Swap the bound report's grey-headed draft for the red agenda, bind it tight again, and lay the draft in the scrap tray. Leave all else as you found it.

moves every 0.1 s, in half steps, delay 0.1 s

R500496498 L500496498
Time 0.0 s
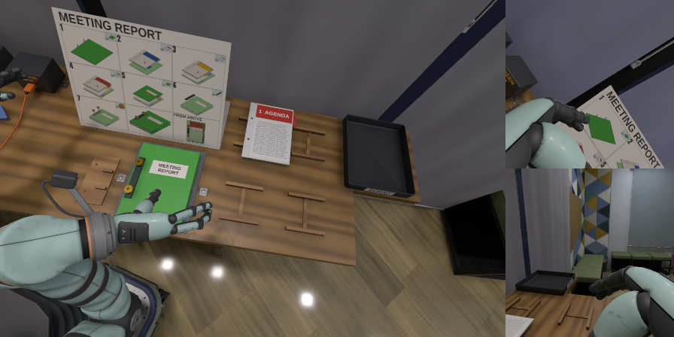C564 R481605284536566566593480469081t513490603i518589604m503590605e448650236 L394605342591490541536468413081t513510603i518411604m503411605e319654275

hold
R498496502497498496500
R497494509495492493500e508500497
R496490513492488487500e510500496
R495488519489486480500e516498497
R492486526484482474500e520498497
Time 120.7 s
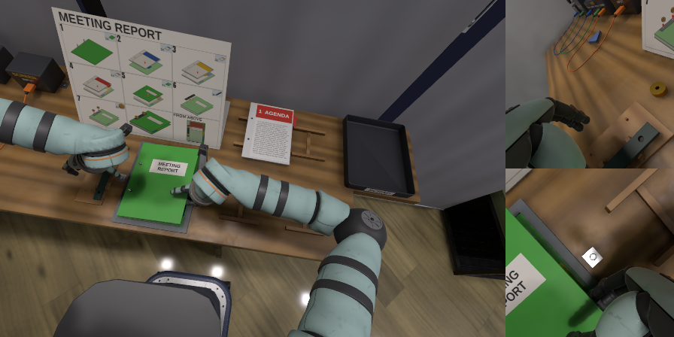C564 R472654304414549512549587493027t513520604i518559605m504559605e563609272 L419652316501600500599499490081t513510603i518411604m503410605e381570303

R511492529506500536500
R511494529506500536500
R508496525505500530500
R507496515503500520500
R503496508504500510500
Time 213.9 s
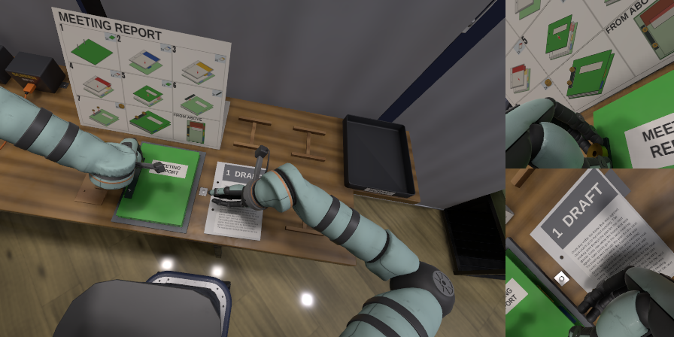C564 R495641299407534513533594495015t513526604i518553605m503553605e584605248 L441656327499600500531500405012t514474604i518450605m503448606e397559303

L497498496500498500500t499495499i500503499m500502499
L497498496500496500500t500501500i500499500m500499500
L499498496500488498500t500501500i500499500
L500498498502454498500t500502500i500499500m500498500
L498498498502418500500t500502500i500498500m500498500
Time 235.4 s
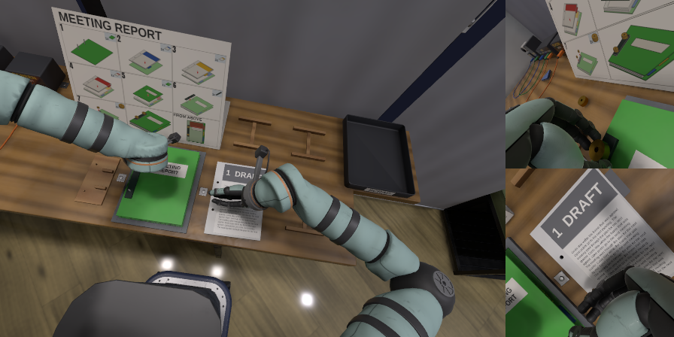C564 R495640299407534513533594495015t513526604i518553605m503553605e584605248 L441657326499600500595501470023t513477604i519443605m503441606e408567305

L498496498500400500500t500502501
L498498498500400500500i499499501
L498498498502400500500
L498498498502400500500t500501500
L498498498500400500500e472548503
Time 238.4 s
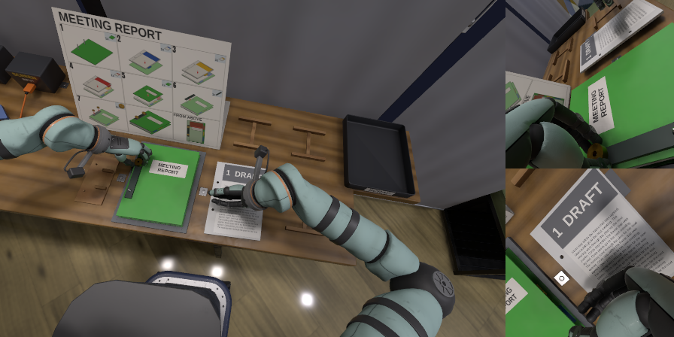C564 R495641299407534513534594495015t513526604i518553605m503553605e584605248 L441657326500600500404500471016t513476605i518448606m503447606e355602285

L498498498500582500500t501487496i499509497m500506498
L500498498500598500500t501487496i499510497
L500496498500602500500t500486495i499510496m501506497
L502496498500604500500t500484494i500511495
L502496498500604500500t500483494m501506498
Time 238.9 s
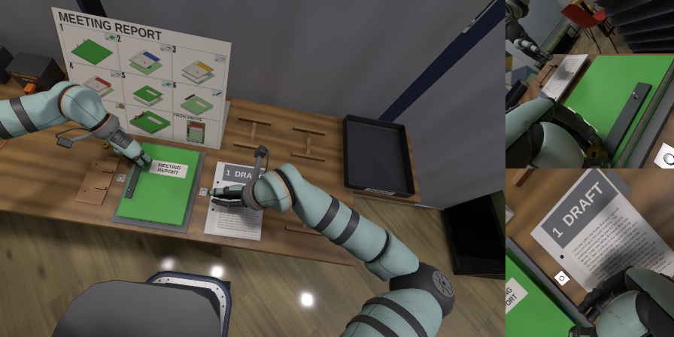C564 R494641299407534513534594495015t513526604i518553605m503553605e584605248 L441657326500600500413500549013t514474604i517449605m503448605e365599293

L502496498500602500500t500482494
L502496498500602500500i499509497
L502496498500602502500
L503496495502602502500
L503496495502604502500
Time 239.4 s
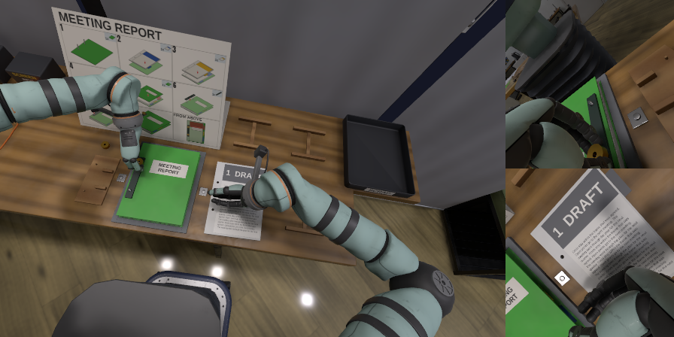C564 R494641299407534513534594495015t513526604i518553605m503553605e584605248 L441657326501600500492500600013t515475604i518450605m504449605e388590304

L501496496500604502500
L503494493500602502500
L503496493502604502500t497482493m500504498
L501496494502604502500
L501496494500604502500
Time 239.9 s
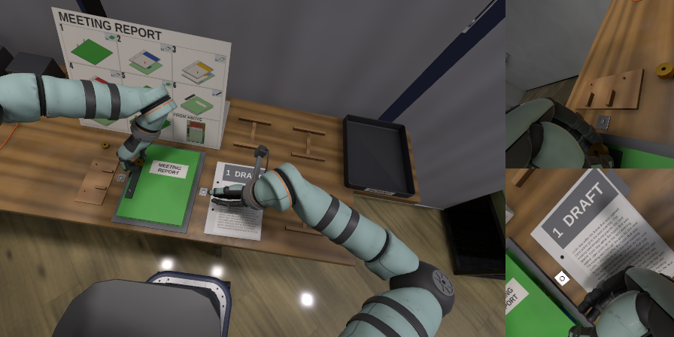C564 R494641299407534513534594495015t513526604i518553605m503553605e584605247 L441657327500600500584500554013t516475604i518449605m504449605e407577306

L501496494500602500500t495482494i499511496
L501494492500602500500e502468498
L499496492500604500500
L499496492502604500500
L499496492502604500500
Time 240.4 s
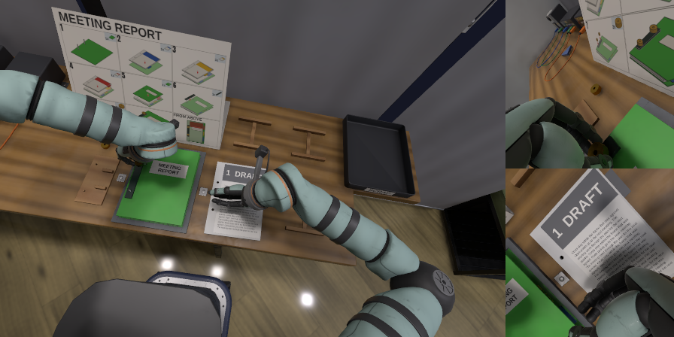C564 R495641299407534513533594495015t513526604i518553605m503553605e584605247 L441657327500600500595500469013t516474604i518449605m504448605e408569306

L499496492500602500500
L497496492500602500500t495484494
L497496492500596498500
L496496490500560498500
Li499513495m500508497
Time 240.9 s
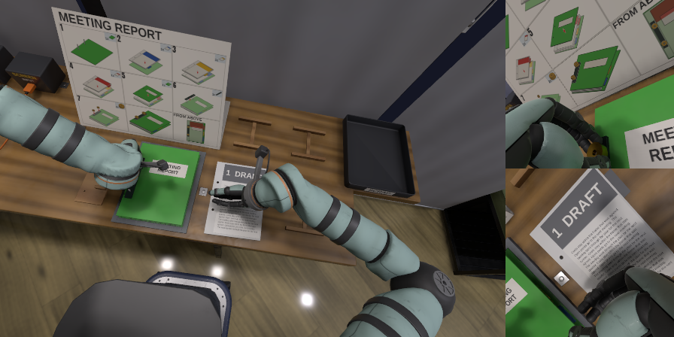C564 R495641299407534513533594495015t513526604i518553605m503553605e584605247 L441657327500600500532500405013t513473604i518448606m504446606e398559303

hold
hold
Lt498489496i499510496m500506497
L495496493500498500500t499496499i500503499m500502499
L495496495500496500500t500501500i500499500m500499500
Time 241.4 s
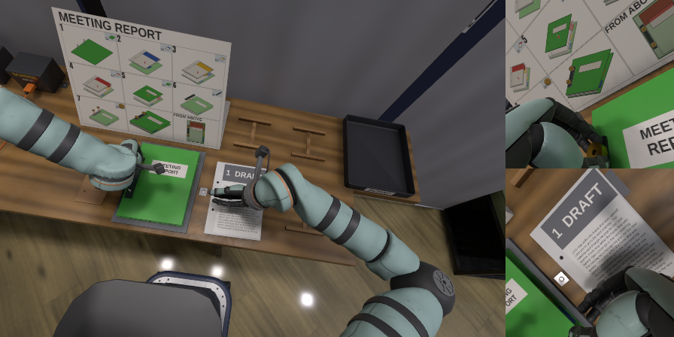C564 R495641299407534513533594495015t513526604i518553605m503553605e584605248 L441657327499600500531500405013t513473604i518447605m503446606e398559303

L495496495500488498500t500501500i500499500m500499500
L495496495500450498500t500502500i500499500m500498500
L497498496500412498500t499502500i500499500m500498500
L500498498500396500500t499505500i499496500m500495500e540540510
L502498498500392500500i499496499m500497500
